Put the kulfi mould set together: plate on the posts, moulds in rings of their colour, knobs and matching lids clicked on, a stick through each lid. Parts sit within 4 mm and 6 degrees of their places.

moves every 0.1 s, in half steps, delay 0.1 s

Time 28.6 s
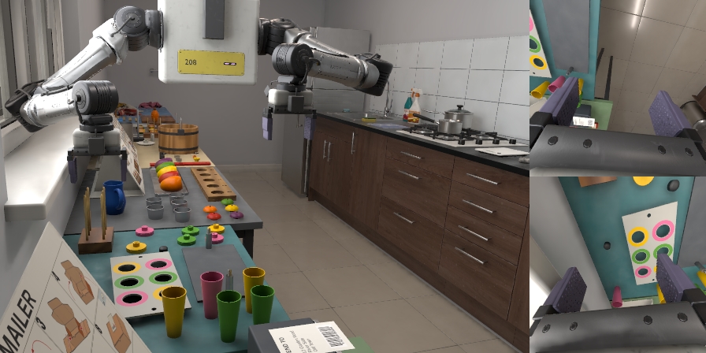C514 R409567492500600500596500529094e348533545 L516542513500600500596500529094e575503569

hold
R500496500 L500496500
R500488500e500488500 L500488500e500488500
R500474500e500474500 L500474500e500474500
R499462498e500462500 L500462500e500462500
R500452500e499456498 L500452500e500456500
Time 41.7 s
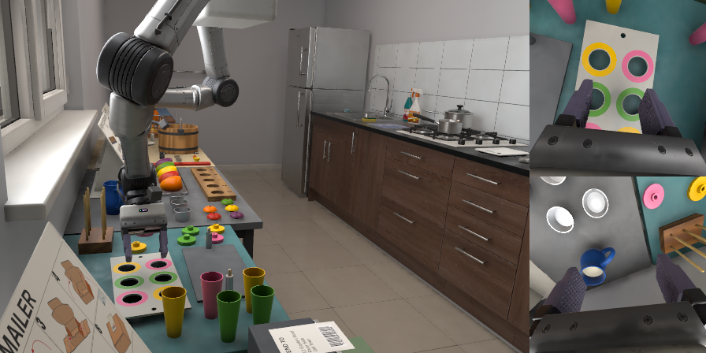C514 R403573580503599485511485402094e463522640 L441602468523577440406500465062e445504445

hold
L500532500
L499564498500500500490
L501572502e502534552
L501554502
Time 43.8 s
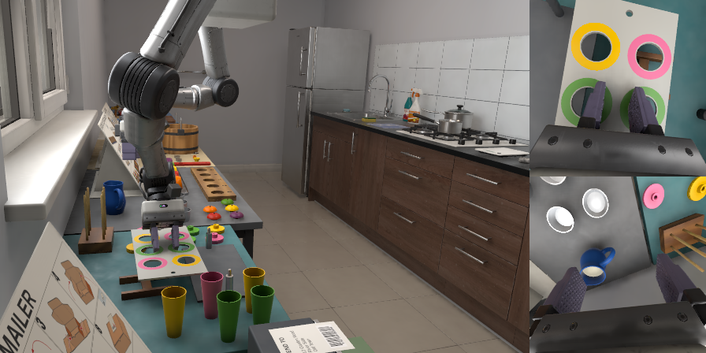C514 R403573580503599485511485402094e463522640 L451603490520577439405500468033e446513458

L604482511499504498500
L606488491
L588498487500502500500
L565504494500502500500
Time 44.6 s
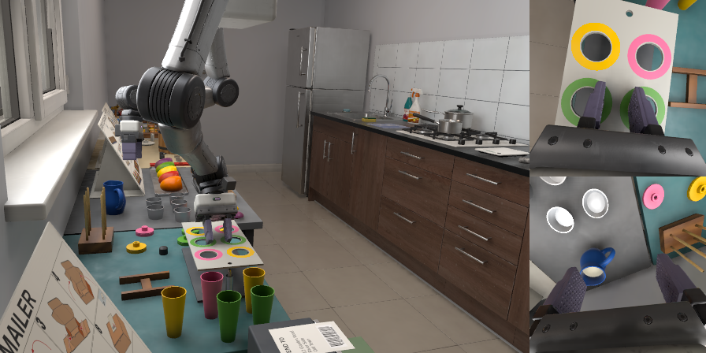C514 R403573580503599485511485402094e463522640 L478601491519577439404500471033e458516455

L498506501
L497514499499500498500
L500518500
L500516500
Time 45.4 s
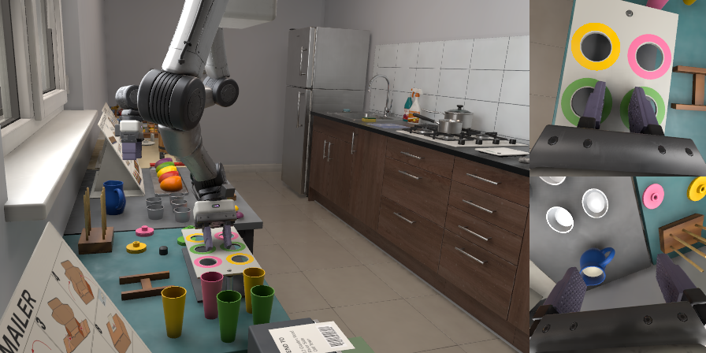C514 R403573580503599485511485402094e463522640 L478606491519576438404501471033e458518459

hold
hold
hold
L500500500500502500521
hold
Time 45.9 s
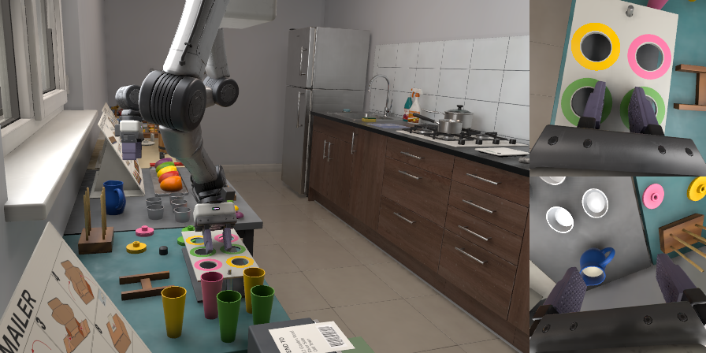C514 R403573580503599485511485402094e463522640 L478607491519576438404501471033e458518459

L500500500500500500500
hold
hold
hold
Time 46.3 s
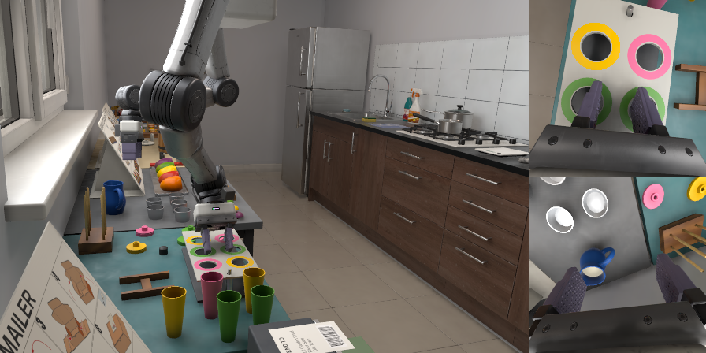C514 R403573580503599485511485402094e463522640 L478607491519576438404501471050e458518459

hold
hold
L499490498500498500500
L499470498503494501500
L498460488507486502500
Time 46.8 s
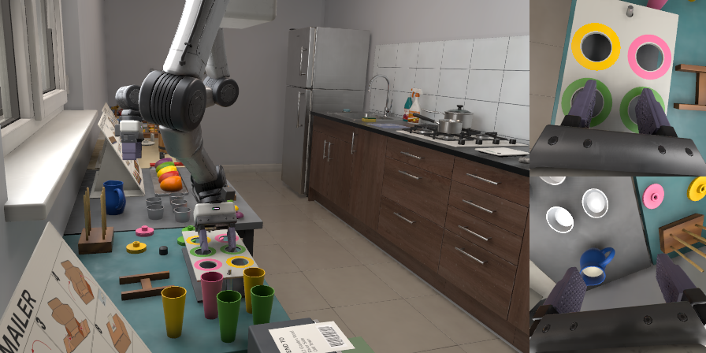C514 R403573580503599485511485402094e463522640 L478606491520576439404501470054e458517457

L496462474512476505500
L494470460513468506506
L493478452513464506500
L492484450515464508500
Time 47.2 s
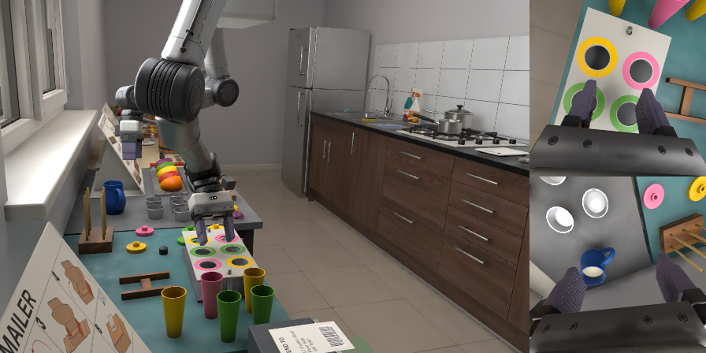C514 R403573580503599485511485402094e463522640 L477598486527582449411500454054e460509443

L490488449516466510500
L490490449514466510500e524450436
L488492449512466511500
L487492447512464511500
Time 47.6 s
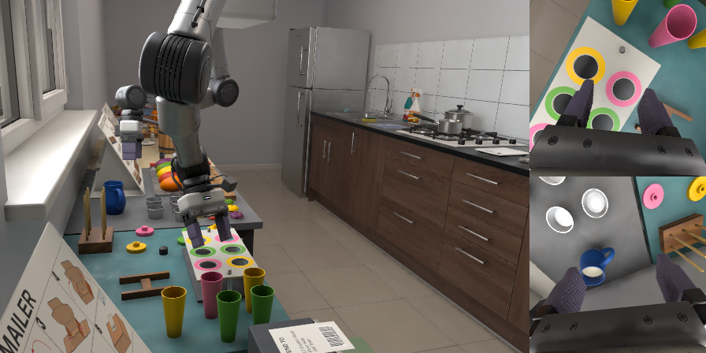C514 R403573580503599485511485402094e463522640 L475596475532588465425501433060e466499429

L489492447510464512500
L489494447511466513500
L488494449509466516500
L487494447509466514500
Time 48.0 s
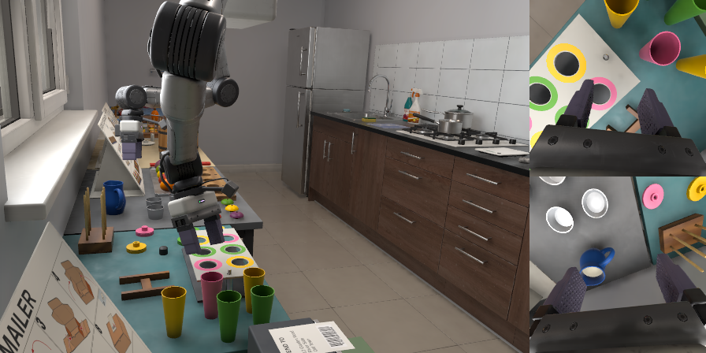C514 R403573580503599485511485402094e463522640 L472595464531593480444501417060e474489420

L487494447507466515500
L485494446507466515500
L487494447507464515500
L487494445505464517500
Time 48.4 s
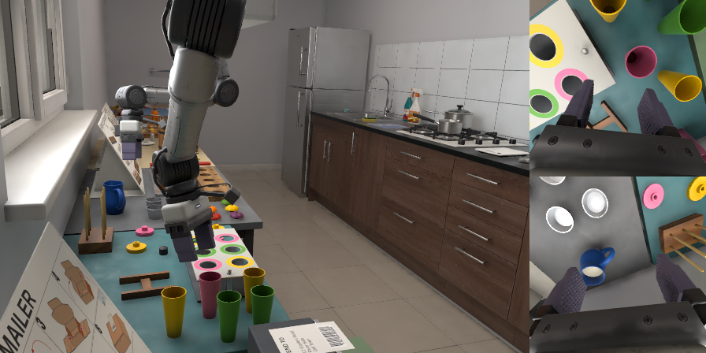C514 R403573580503599485511485402094e463522640 L470593453524597492467500406060e481481414

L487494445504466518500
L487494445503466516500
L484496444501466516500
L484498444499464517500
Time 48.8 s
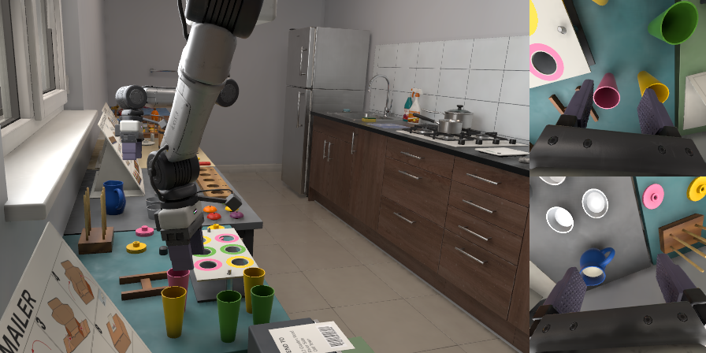C514 R403573580503599485511485402094e463522640 L467592442514599499491500400060e487475411

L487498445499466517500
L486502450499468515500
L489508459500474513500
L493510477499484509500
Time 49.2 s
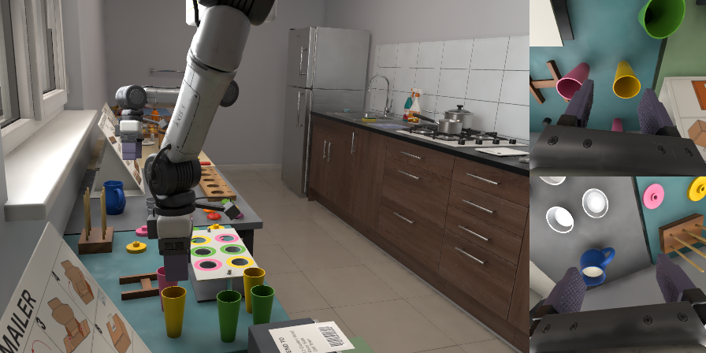C514 R403573580503599485511485402094e463522640 L464592431503600500515500401060e491472410

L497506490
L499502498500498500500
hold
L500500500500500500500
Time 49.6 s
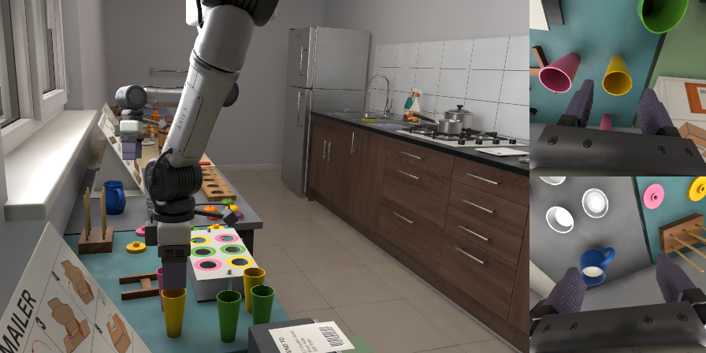C514 R403573580503599485511485402094e463522640 L463593429500600500520500402060e491472410

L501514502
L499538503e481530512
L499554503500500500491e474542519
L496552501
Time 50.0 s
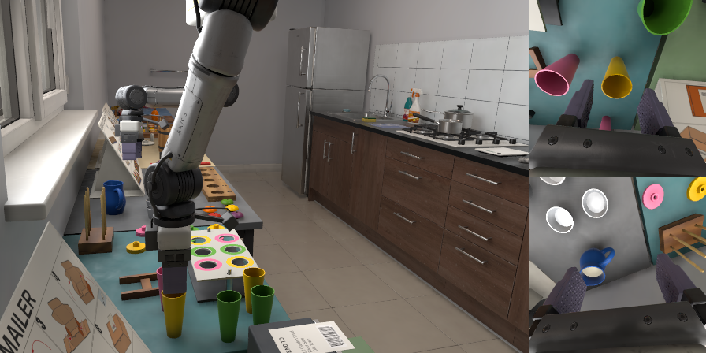C514 R403573580503599485511485402094e463522640 L463598429500600500520500402060e488477412

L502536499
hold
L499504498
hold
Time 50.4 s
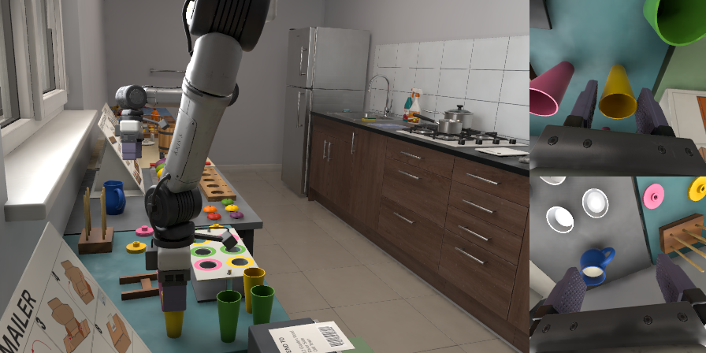C514 R403573580503599485511485402094e463522640 L463605429500600500520500402051e486481414

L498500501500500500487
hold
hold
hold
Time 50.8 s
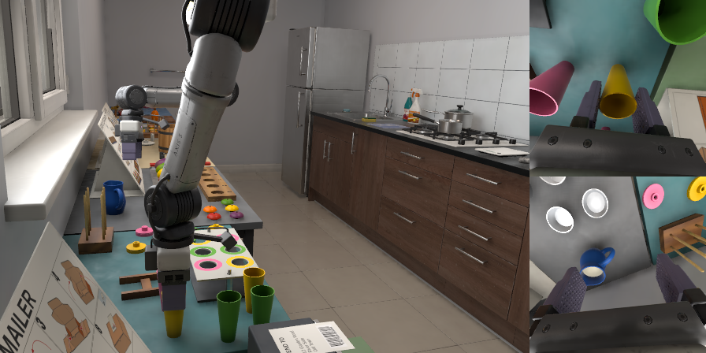C514 R403573580503599485511485402094e463522640 L463605429500600500520500402041e486481414

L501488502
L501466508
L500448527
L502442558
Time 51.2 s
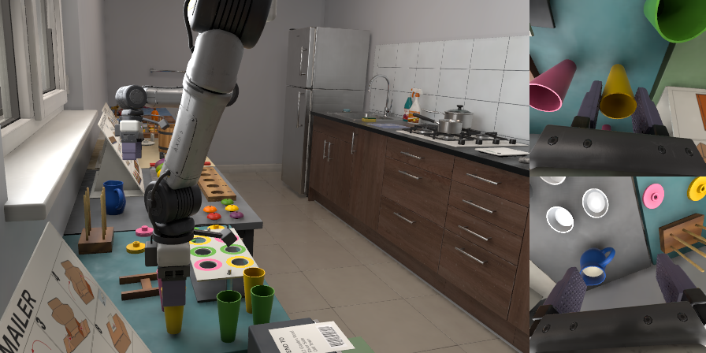C514 R403573580503599485511485402094e463522640 L463600430500600500520500402041e489477412

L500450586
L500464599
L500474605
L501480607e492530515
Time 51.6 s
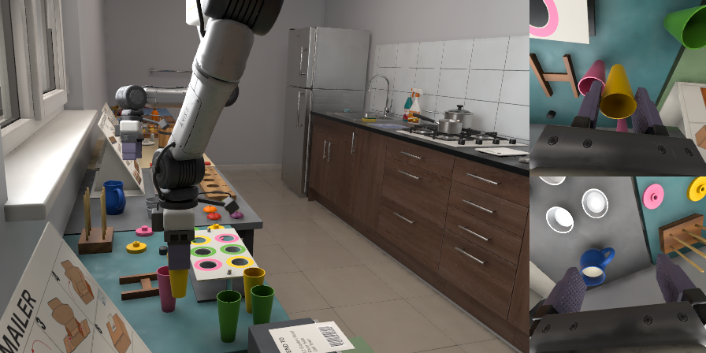C514 R403573580503599485511485402094e463522640 L463591447500600500520500402041e492477413

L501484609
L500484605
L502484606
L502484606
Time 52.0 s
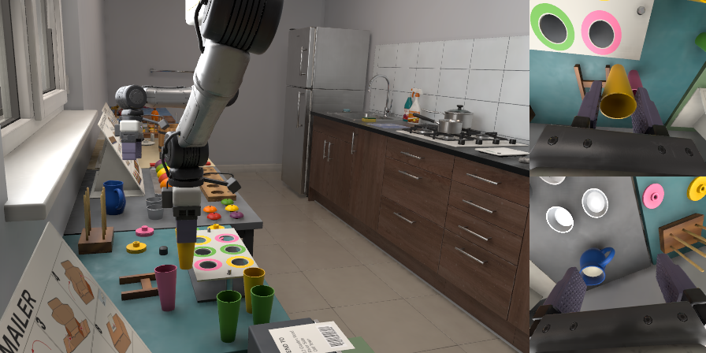C514 R403573580503599485511485402094e463522640 L463587469500600500520500402041e490486417

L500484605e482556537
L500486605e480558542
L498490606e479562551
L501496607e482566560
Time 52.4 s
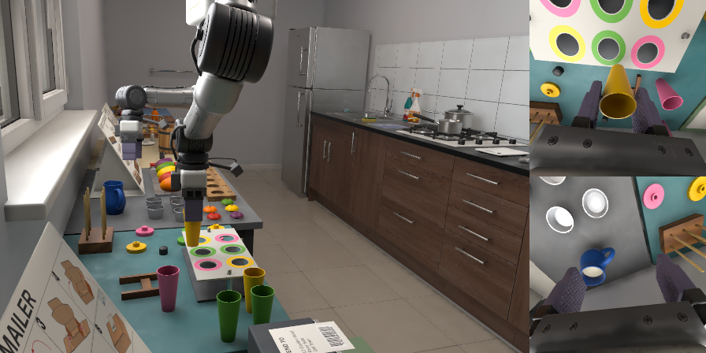C514 R403573580503599485511485402094e463522640 L463584491500600500520500402041e486498426

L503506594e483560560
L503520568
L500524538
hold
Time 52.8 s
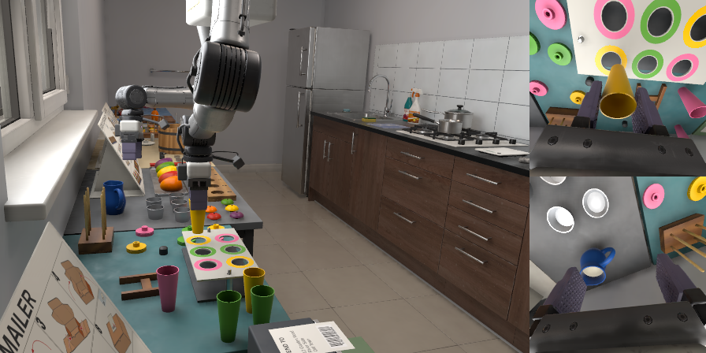C514 R403573580503599485511485402094e463522640 L463586508500600500520500402041e484508437

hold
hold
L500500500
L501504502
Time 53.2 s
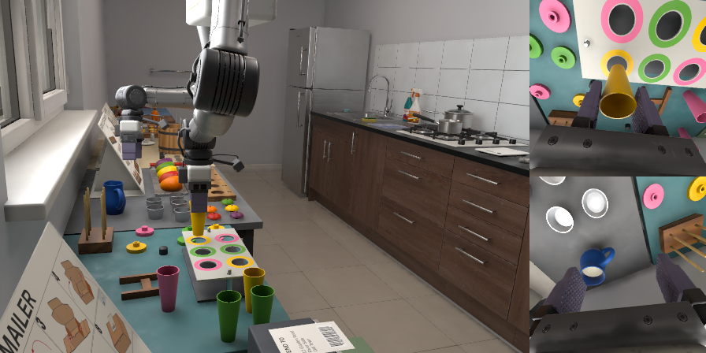C514 R403573580503599485511485402094e463522640 L463587509500600500520500402041e484508437

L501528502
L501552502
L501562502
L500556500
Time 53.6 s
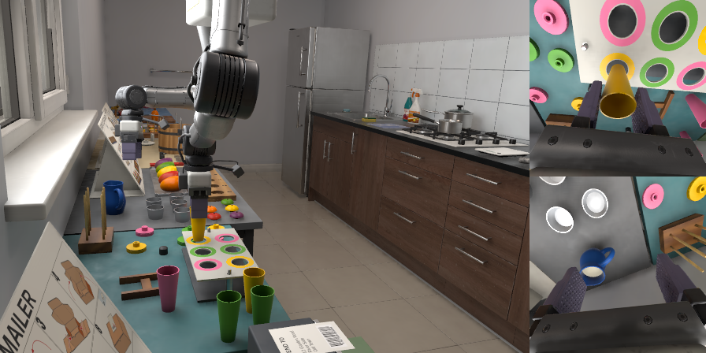C514 R403573580503599485511485402094e463522640 L463594510500600500520500402041e484511440

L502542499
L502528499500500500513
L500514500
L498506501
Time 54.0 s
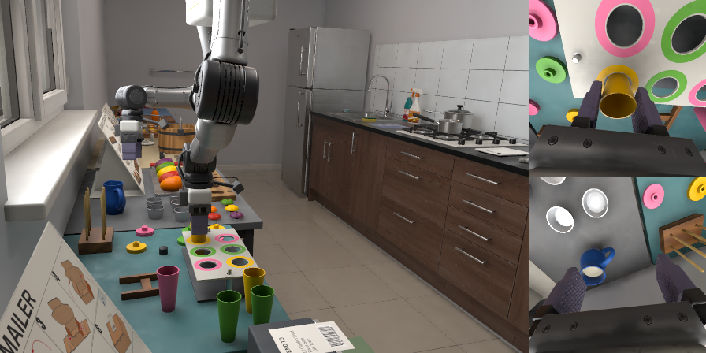C514 R403573580503599485511485402094e463522640 L463602510500600500520500402041e484513443

Le491500499
L500500500
hold
hold
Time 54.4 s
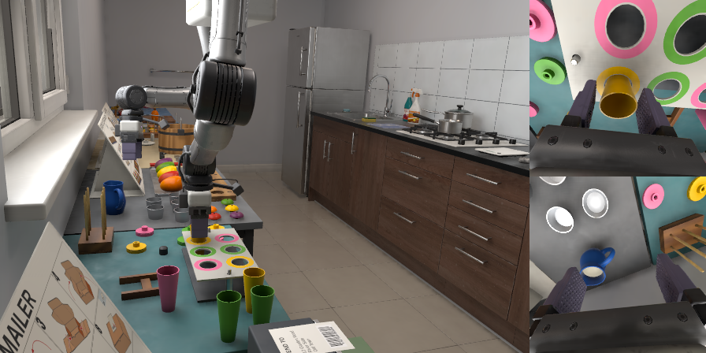C514 R403573580503599485511485402094e463522640 L463603510500600500520500402054e483513443

hold
hold
L499476498
L501450496
L506428479
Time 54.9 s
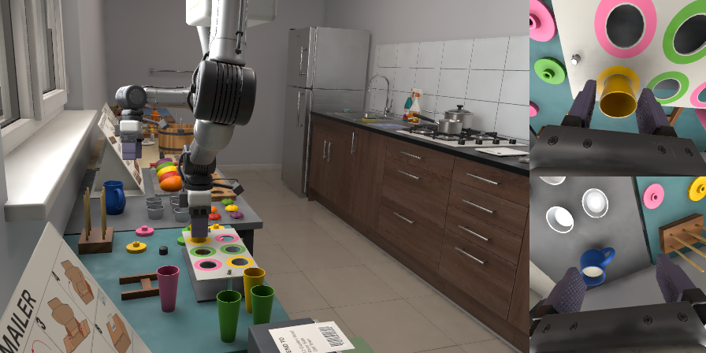C514 R403573580503599485511485402094e463522640 L463599510500600500520500402054e483511441

L513420460500500500506
L519432435e520440433
L525456414e524430429
L527482401e527428435
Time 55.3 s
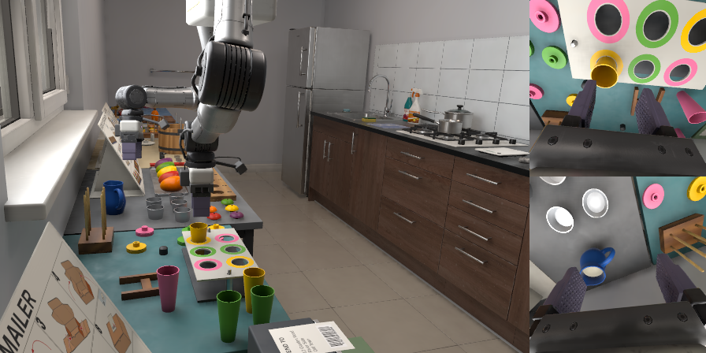C514 R403573580503599485511485402094e463522640 L466585500500600500520500402054e488500428

L530496398e532428443
L530506398e529432453
L530510398e526434458
L530512398
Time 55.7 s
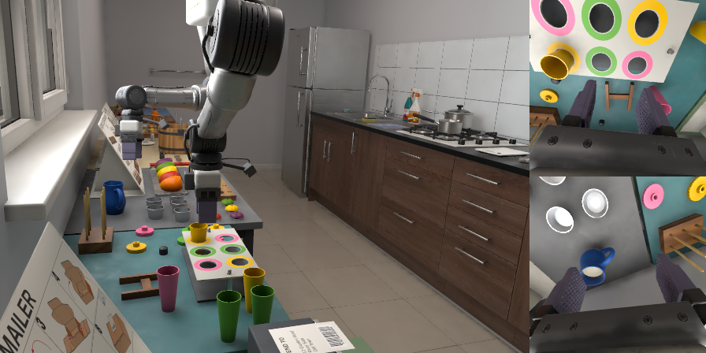C514 R403573580503599485511485402094e463522640 L472585479500600500520500402054e494486418

L530510398
L530510398
L530512398
L530512398
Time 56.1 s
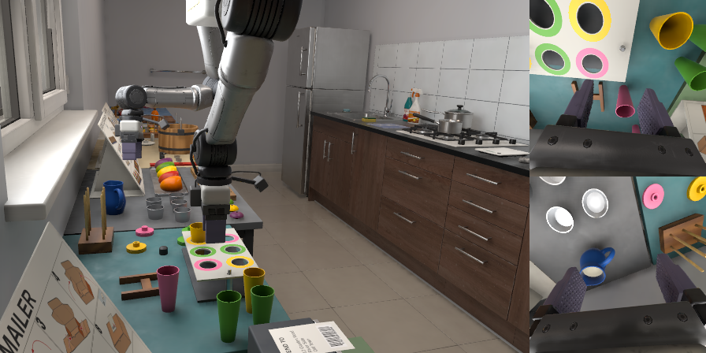C514 R403573580503599485511485402094e463522640 L479587458500600500520500402060e499474412

L530512398
L530514398
L530516402
L522520419
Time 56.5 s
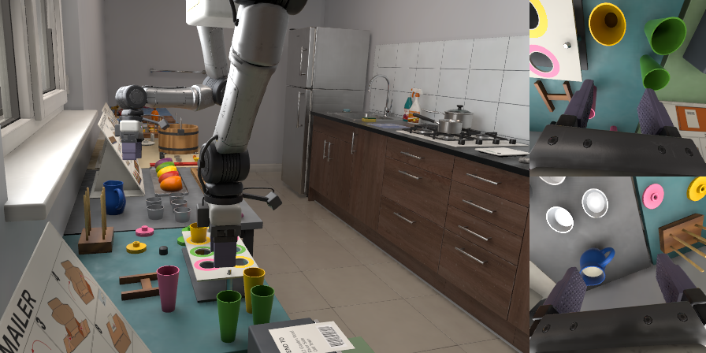C514 R403573580503599485511485402094e463522640 L485590437500600500520500402060e501467410

L516522445e491502499
L508516472
hold
hold
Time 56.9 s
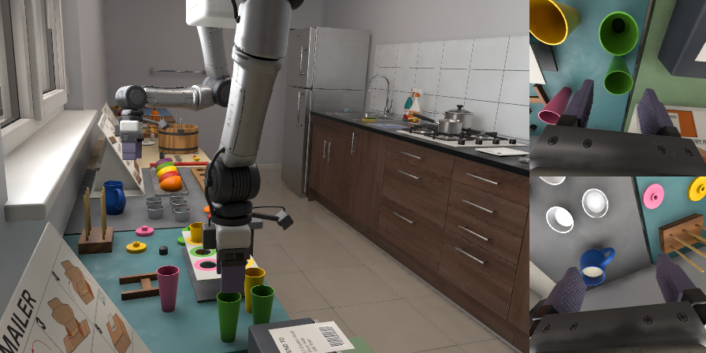C514 R403573580503599485511485402094e463522640 L488593427500600501520501402060e500468410

hold
L498526501
L498552501498500501491
L499558504
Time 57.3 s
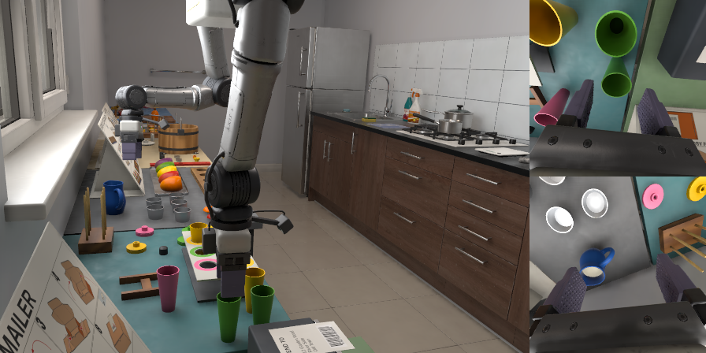C514 R403573580503599485511485402094e463522640 L488598427500600500520500402060e499473411

L501546502
L499524498500500500500
hold
L502500499
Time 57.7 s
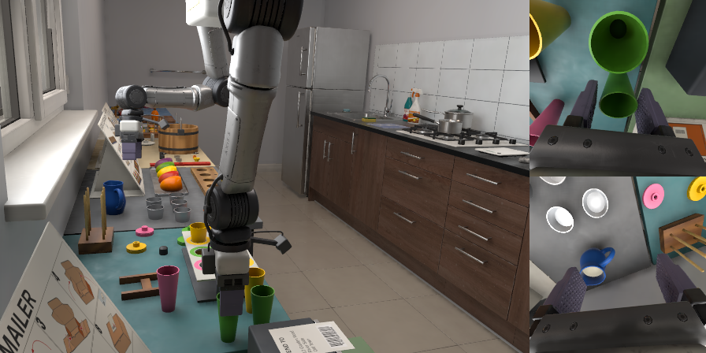C514 R403573580503599485511485402094e463522640 L488604427500600500520500402051e498478414

L500500500500500500487
hold
hold
hold
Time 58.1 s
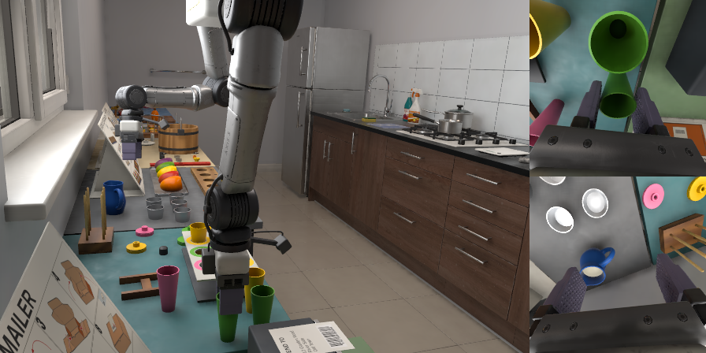C514 R403573580503599485511485402094e463522640 L488605427500600500520500402041e498478414

L500496500
L501476504500500500497
L501452510500500500497
L500434534500500500497
L499430561
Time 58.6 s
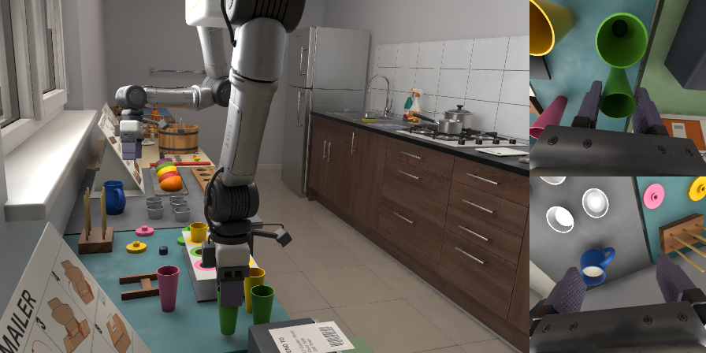C514 R403573580503599485511485402094e463522640 L488598429500600500520500402041e500471411

L497444589
L497460604e503502501
L495476611
L494484611
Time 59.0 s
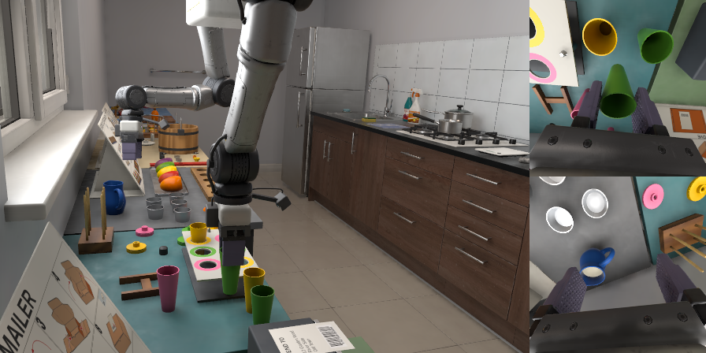C514 R403573580503599485511485402094e463522640 L487587447500600500520500402041e502470411

L498486612
L498486612
L498488612
L498490612
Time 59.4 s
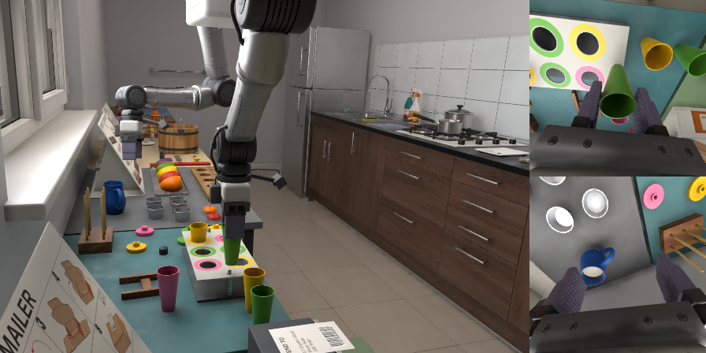C514 R403573580503599485511485402094e463522640 L486584470500600500520500402041e502481416

L498496612e489572544
L496502606
L495516583
L499526557
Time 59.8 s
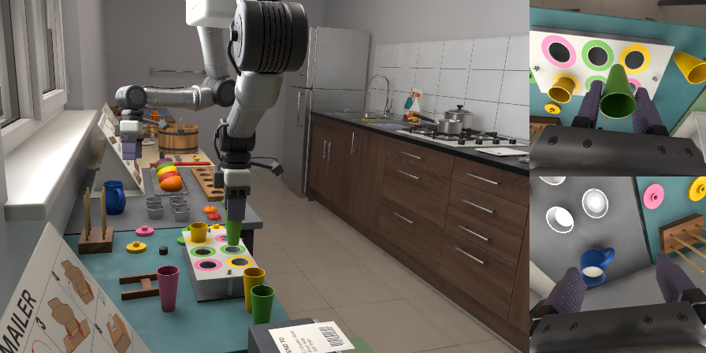C514 R403573580503599485511485402094e463522640 L485584492500600500520500402041e500495426

L500520527
L499508509
hold
hold
